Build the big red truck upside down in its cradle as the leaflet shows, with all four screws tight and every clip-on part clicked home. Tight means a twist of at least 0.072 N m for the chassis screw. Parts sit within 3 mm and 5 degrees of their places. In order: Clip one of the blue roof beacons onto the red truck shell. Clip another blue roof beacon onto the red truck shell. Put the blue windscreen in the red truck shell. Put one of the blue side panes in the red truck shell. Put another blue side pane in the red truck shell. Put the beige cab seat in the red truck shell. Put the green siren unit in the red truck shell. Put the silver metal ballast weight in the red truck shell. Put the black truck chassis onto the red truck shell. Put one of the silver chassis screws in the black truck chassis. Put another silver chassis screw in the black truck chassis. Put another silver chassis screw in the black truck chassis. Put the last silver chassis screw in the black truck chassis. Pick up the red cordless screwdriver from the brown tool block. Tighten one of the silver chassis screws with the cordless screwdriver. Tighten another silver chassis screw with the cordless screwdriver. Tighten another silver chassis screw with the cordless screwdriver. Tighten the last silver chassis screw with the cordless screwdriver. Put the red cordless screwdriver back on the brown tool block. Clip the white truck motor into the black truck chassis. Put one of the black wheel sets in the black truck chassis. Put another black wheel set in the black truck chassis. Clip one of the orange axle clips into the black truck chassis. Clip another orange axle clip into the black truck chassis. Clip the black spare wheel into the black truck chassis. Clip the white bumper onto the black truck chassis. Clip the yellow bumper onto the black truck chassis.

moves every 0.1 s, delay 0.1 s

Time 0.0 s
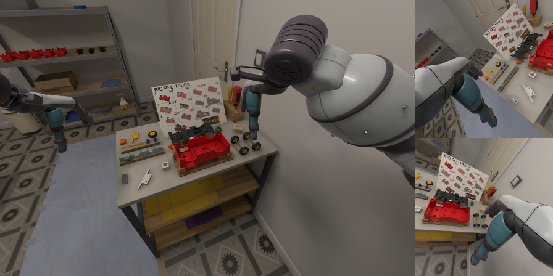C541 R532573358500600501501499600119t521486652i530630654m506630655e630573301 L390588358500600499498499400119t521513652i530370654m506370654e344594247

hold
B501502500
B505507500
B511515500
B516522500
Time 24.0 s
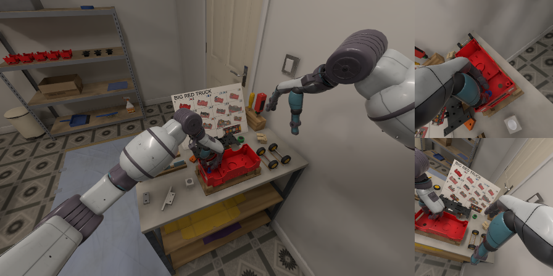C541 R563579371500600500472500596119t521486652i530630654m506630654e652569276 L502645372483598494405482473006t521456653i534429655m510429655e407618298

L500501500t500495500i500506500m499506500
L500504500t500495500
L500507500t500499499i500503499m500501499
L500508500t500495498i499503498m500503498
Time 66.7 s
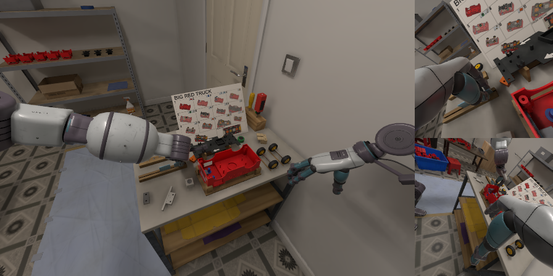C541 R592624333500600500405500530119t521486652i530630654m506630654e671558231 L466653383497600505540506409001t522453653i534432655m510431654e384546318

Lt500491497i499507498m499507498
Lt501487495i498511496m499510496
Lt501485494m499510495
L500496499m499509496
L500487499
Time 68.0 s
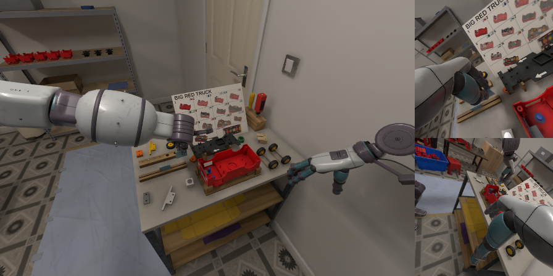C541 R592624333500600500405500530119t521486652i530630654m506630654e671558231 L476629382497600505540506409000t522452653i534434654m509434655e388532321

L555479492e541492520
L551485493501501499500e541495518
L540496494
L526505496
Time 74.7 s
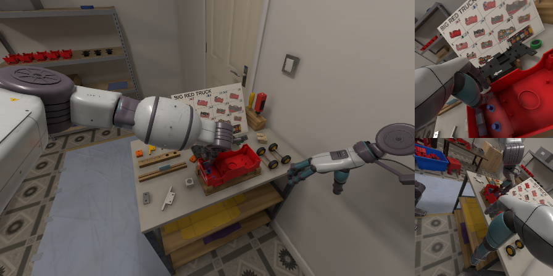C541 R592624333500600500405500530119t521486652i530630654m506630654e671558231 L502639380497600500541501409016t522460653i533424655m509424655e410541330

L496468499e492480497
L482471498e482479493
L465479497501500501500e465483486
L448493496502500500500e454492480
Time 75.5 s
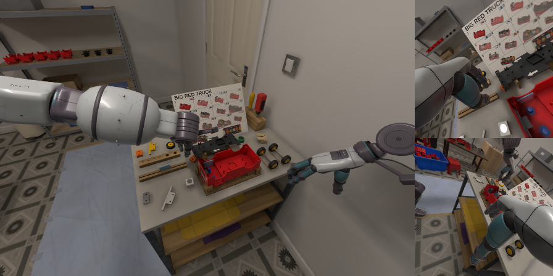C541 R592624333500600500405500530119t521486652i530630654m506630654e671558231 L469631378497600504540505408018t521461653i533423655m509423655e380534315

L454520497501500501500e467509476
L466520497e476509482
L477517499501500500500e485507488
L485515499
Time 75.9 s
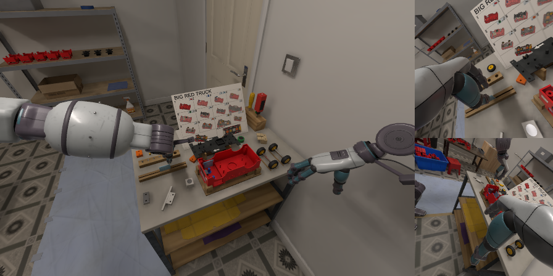C541 R592624333500600500405500530119t521486652i530630654m506630654e671558231 L453639376496600505540506408018t521461653i533423655m509423655e369537307

L491512500
L495509500
L498507500
L499505500
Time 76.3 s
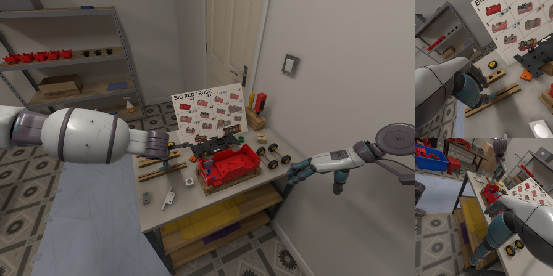C541 R592624333500600500405500530119t521486652i530630654m506630654e671558231 L450644376496600505540506408018t521461653i533423655m509423655e368540306

L499504500
hold
hold
hold
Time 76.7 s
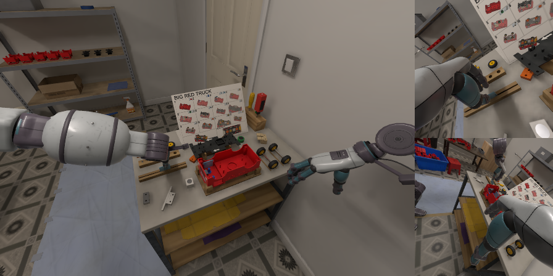C541 R592624333500600500405500530119t521486652i530630654m506630654e671558231 L450645376496600505540506408018t521461653i533423655m509423655e368540306

L500508500
L500516500e503507503
L500519500e504506504
L499515501
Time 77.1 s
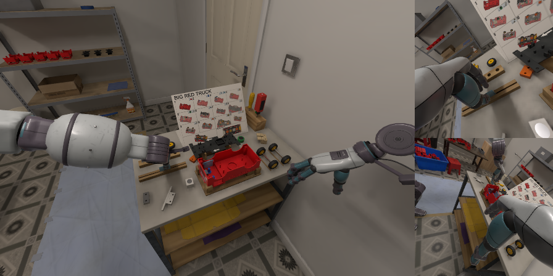C541 R592624333500600500405500530119t521486652i530630654m506630654e671558231 L450649376496600505540506408018t521461653i533423655m509423655e369542307

L500511501500500499500
L500509500
hold
hold
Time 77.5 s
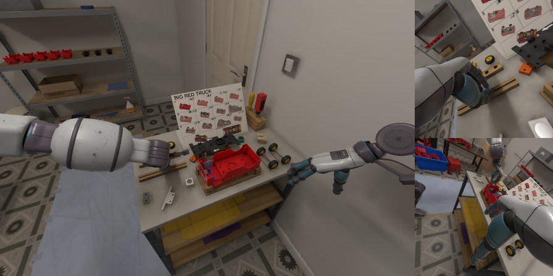C541 R592624333500600500405500530119t521486652i530630654m506630654e671558231 L450653376497600505540506408018t521461653i533423655m509423655e369544308

L500500500
hold
Lt500498500i500502500m500503500
Lt500494500i500505500m500506500
Li500505500
Lt500495500i500505500m500506500
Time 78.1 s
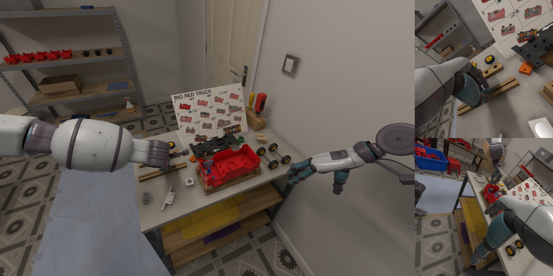C541 R592624333500600500405500530119t521486652i530630654m506630654e671558231 L450653376497600505540506408009t522457653i533427655m509428655e369544307

Lt500495500i500506500m500506500
Lt500496500i500505500m500506500
Lt500495500i500506500
Lt500497499i500502499m499503498
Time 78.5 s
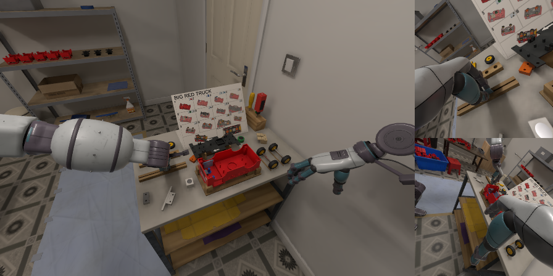C541 R592624333500600500405500530119t521486652i530630654m506630654e671558231 L450653376497600505540506408001t522454654i534432655m510433656e369544307

Lt501491497i499503498m499505497
Lt501485494i498506497m499508496
Lt502484494m499508496
Lt502484494i499507497m499509495
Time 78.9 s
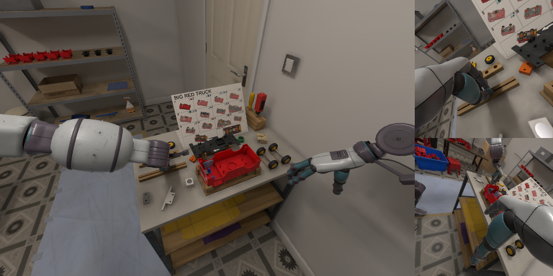C541 R592624333500600500405500530119t521486652i530630654m506630654e671558231 L450653376497600505540506408000t522451653i533433654m509433655e369544307

Lm499509496
hold
hold
L500491499
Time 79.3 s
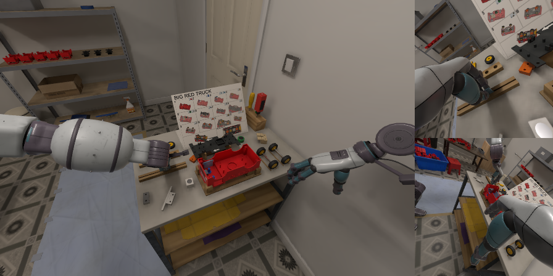C541 R592624333500600500405500530119t521486652i530630654m506630654e671558231 L450653376497600505540506408000t522451653i534433654m509433655e369544307

L501481499
L502471499e497483497
L506466497e499480499
L519463494e506481505
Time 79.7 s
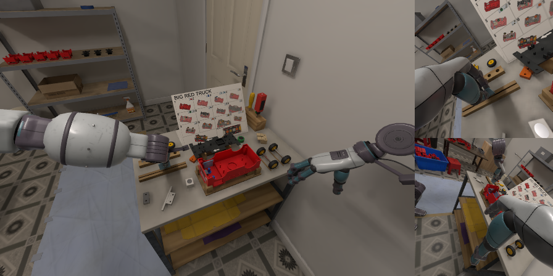C541 R592624333500600500405500530119t521486652i530630654m506630654e671558231 L451643376498600506540506408000t522451653i534433654m509433655e368539306

L535465488e516485513
L548466485e528485521
L555470482e534487525
L560474481e543489529
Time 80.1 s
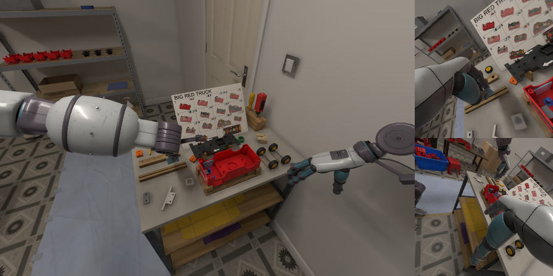C541 R592624333500600499405500530119t521486652i530630654m506630654e671558231 L469629370498600506540506408000t522451653i534433654m509434655e377533313

L561476481500500500500e547491529
L562479480e551493528
L561483479501500500500e553495526
L559490480e555499524
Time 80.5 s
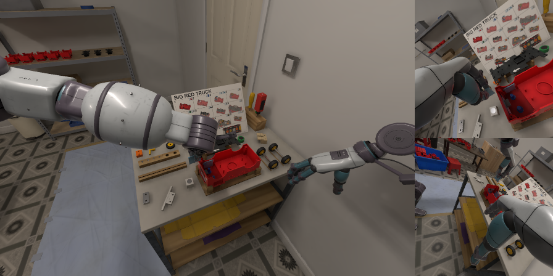C541 R592624333500600499405500530119t521486652i530630654m506630654e671558231 L494620362498600507540507409000t522451653i534433654m509434655e397529325

L554498482e552504521
L539509488e539509514
L522517493500501500500e524513508
L508519498e511511504
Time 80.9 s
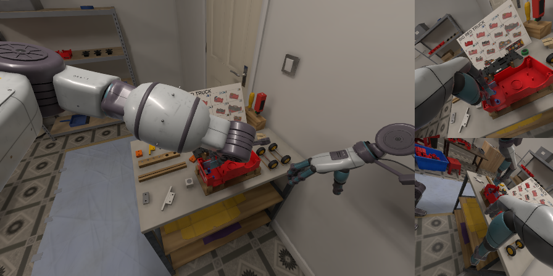C541 R591624333500600500405500530119t521486652i530630654m506630654e670558231 L511622357497600507540508408000t522451653i534433654m509434655e414533332

L501520498
L500511501
L500508500
L500507500
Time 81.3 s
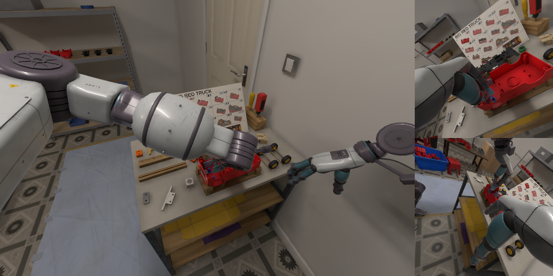C541 R592623333500600500405500530119t521486652i530630654m506630654e671558231 L512628356497600507539508408000t522451653i534433654m509434655e416536332

L500505500
L500503500
hold
hold
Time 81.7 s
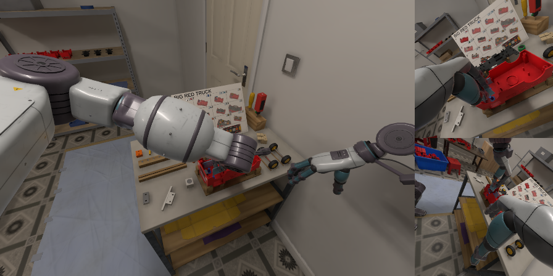C541 R592623333500600500405500530119t521486652i530630654m506630654e671558231 L512629356498600507539508408000t522451653i534433654m509434655e416537332

hold
L500504500499500501500t501485495i498507498m499509495
L500509500498501502500
L500514500497502502500
L500515500496502502500e504504501
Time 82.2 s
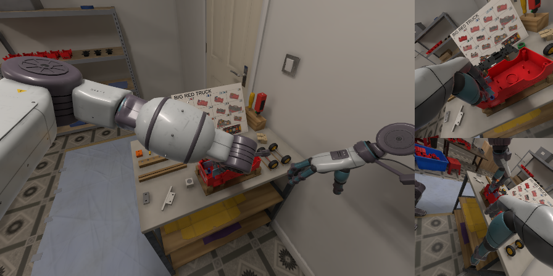C541 R592624333500600500405500530119t521486652i530630654m506630654e671558231 L511632356495600505538506408000t522452653i533433654m510434654e416539332

L500514500e504503501
L500510500
L500508499
L500507499
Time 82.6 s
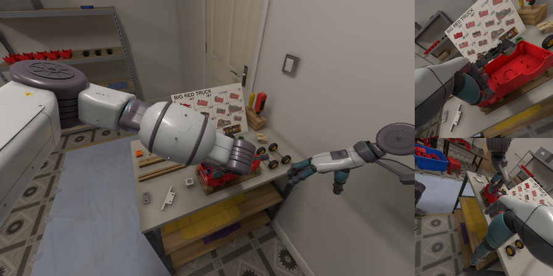C541 R592624333500600500405500530119t521486652i530630654m506630654e671558231 L511637356494600502537504407000t522452653i533433654m510434654e418541333

L500505499
hold
hold
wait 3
L500500500500501498500
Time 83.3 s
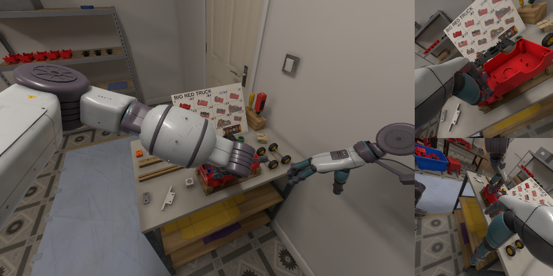C541 R592624333500600500405500530119t521486652i530630654m506630654e671558231 L511639356495600502537504407000t522452653i533433654m510434654e418542333

L500500500500502497500
L499500500500502496500
L500500500501502496500
L500501500501502496500
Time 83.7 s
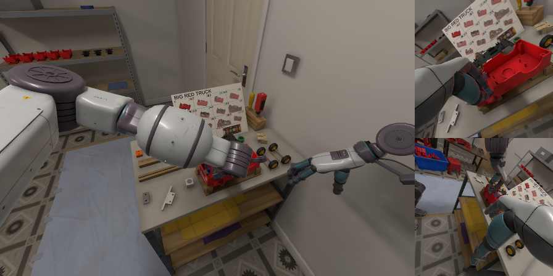C541 R592624333500600500405500530119t521486652i530630654m506630654e671558231 L512638356499600503535503406000t522452653i533433654m510434654e414542332

L500501500500502497500
hold
L501501499
L501502498
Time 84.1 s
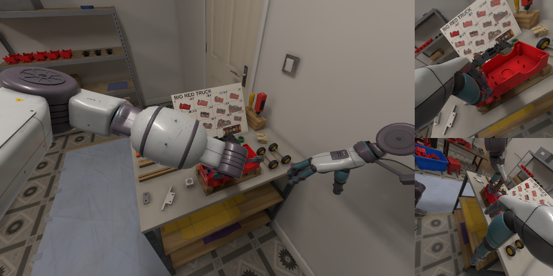C541 R592624333500600500405500530119t521486652i530630654m506630654e671558231 L512639356502600503533502406000t522452653i533433654m510434654e412543331

L501503498
L500504499
L500505500
L500500500
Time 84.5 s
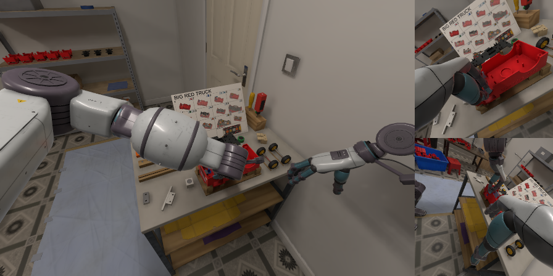C541 R592624333500600500405500530119t521486652i530630654m506630654e671558231 L512640355502600503533502406000t522452653i533433654m510434654e412544331

hold
hold
hold
hold
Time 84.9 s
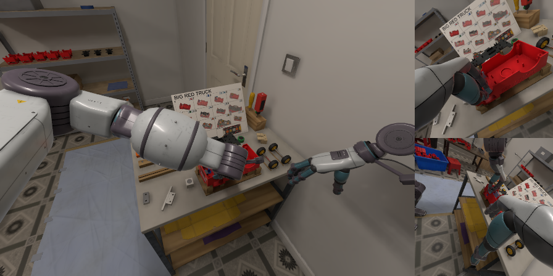C541 R592624333500600500405500530119t521486652i530630654m506630654e671558231 L512639355502600503533502406000t522452653i533433655m510434654e412543331

hold
L500498500
L500497500
L500497500
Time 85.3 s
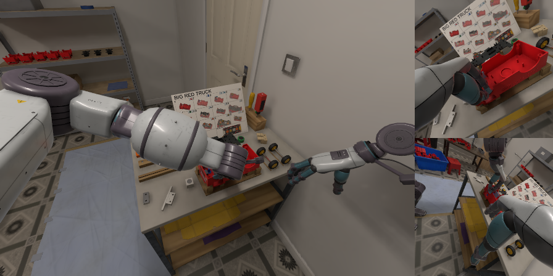C541 R592624333500600500405500530119t521486652i530630654m506630654e671558231 L512639355502600503533502406000t522452653i533433655m510434654e412543331

hold
hold
hold
hold
L500500500499500500500
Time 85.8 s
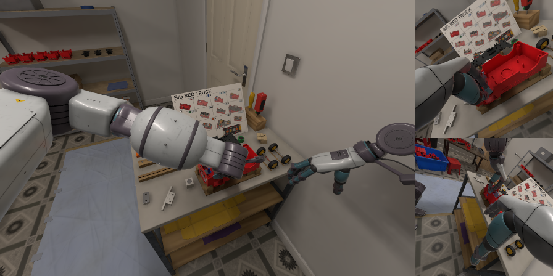C541 R592624333500600500405500530119t521486652i530630654m506630654e671558231 L512639355502600503533502406000t522452653i533433655m510434654e412543331

L500500500498500501500
L500500501498500501500
L500501500
hold
